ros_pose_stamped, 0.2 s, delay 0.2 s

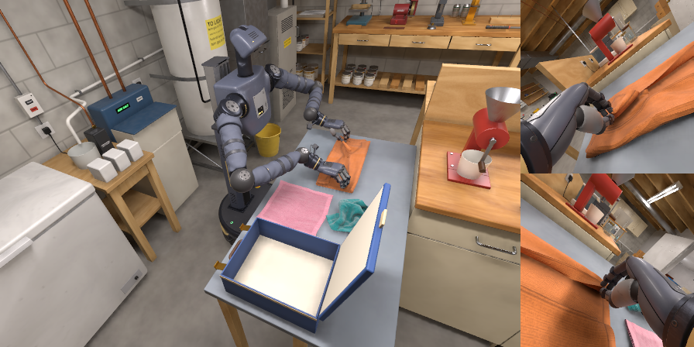R 594 -178 29, 52 0 -85, 85 -1 52, 0, tips 16 40 123, 21 56 125, 4 56 125, -13 52 121, -28 53 109. L 520 133 45, 52 0 -85, -85 1 -52, 0, tips 16 -41 123, 21 -56 125, 4 -56 125, -12 -52 121, -28 -53 109. Base. Camera 712 -1103 854, -39 66 -64, 89 44 -9
right_pose: {position: {x: 0.5937, y: -0.1781, z: 0.0293}, orientation: {x: 0.684, y: 0.677, z: 0.191, w: 0.192}}
right_gripper: {position: 0.0001}
right_thumb: {thumb_x: 0.0158, thumb_y: 0.0405, thumb_z: 0.1229}
right_index: {index_x: 0.0214, index_y: 0.0555, index_z: 0.1248}
right_middle: {middle_x: 0.0043, middle_y: 0.0558, middle_z: 0.1249}
right_ring: {ring_x: -0.0127, ring_y: 0.0517, ring_z: 0.1214}
right_little: {little_x: -0.0278, little_y: 0.0534, little_z: 0.1094}
left_pose: {position: {x: 0.5200, y: 0.1334, z: 0.0449}, orientation: {x: -0.678, y: 0.683, z: -0.190, w: 0.193}}
left_gripper: {position: 0.0000}
left_thumb: {thumb_x: 0.0157, thumb_y: -0.0408, thumb_z: 0.1228}
left_index: {index_x: 0.0214, index_y: -0.0556, index_z: 0.1249}
left_middle: {middle_x: 0.0043, middle_y: -0.0557, middle_z: 0.1247}
left_ring: {ring_x: -0.0121, ring_y: -0.0516, ring_z: 0.1215}
left_little: {little_x: -0.0275, little_y: -0.0529, little_z: 0.1094}
base: {forward: 0.0000, left: 0.0000, turn_left: 0.000}

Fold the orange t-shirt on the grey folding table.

right_pose: {position: {x: 0.5913, y: -0.1776, z: 0.0291}, orientation: {x: 0.690, y: 0.684, z: 0.167, w: 0.170}}
right_gripper: {position: 0.0084}
right_thumb: {thumb_x: 0.0148, thumb_y: 0.0339, thumb_z: 0.1240}
right_index: {index_x: 0.0214, index_y: 0.0600, index_z: 0.1248}
right_middle: {middle_x: 0.0043, middle_y: 0.0603, middle_z: 0.1249}
right_ring: {ring_x: -0.0127, ring_y: 0.0600, ring_z: 0.1214}
right_little: {little_x: -0.0278, little_y: 0.0612, little_z: 0.1094}
left_pose: {position: {x: 0.5161, y: 0.1332, z: 0.0448}, orientation: {x: -0.683, y: 0.690, z: -0.169, w: 0.169}}
left_gripper: {position: 0.0080}
left_thumb: {thumb_x: 0.0147, thumb_y: -0.0342, thumb_z: 0.1239}
left_index: {index_x: 0.0213, index_y: -0.0601, index_z: 0.1249}
left_middle: {middle_x: 0.0043, middle_y: -0.0600, middle_z: 0.1247}
left_ring: {ring_x: -0.0121, ring_y: -0.0599, ring_z: 0.1214}
left_little: {little_x: -0.0275, little_y: -0.0611, little_z: 0.1094}
base: {forward: -0.0001, left: 0.0000, turn_left: 0.000}
